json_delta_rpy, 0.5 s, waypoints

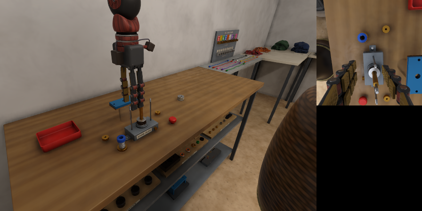R 510 356 168, 0 1 -100, 97 25 1, 53. Camera 52 501 409, 77 -42 -49, -47 -88 1

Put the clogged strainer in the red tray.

{"arm": {"position": {"x": 26.3, "y": -42.9, "z": -69.6}, "rotation": {"roll": -0.3, "pitch": 0.1, "yaw": 0.0}}}
